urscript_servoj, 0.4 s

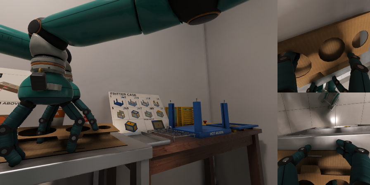R joints 146 -4 -83 57 109 -89 -43, 368 257 19, 1 -7 -100, -69 73 -6, 66, tips 0 -42 146, 12 41 147, -12 41 146. L joints 139 101 -102 113 -69 74 -32, 487 316 32, 8 -19 -98, 35 -91 20, 126, tips 0 73 146, 12 -74 147, -12 -73 147. Torso joints 285. Base. Head 15 -8. Camera 166 20 93, 96 25 14, 25 -97 0
servoj([2.5502, -0.0692, -1.4571, 0.9902, 1.9075, -1.5614, -0.7500]) # right
rq_move(122) # right
set_thumb([0.000, -0.042, 0.146]) # right
set_index([0.012, 0.041, 0.147]) # right
set_middle([-0.012, 0.041, 0.146]) # right
servoj([2.4275, 1.7627, -1.7821, 1.9683, -1.2084, 1.2939, -0.5598]) # left
rq_move(0) # left
set_thumb([0.000, 0.073, 0.146]) # left
set_index([0.012, -0.074, 0.147]) # left
set_middle([-0.012, -0.073, 0.147]) # left
set_torso([0.285])
set_base([0.000, 0.000, 0.0000])
set_head([0.2571, -0.1366])

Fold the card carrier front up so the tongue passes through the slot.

servoj([2.5510, -0.1049, -1.4632, 0.9206, 1.9014, -1.5757, -0.7822]) # right
servoj([2.3931, 1.7902, -1.8015, 1.9710, -1.1932, 1.2224, -0.6154]) # left
rq_move(1) # left
set_thumb([0.000, 0.072, 0.146]) # left
set_middle([-0.012, -0.071, 0.148]) # left
set_base([0.000, 0.000, 0.0001])
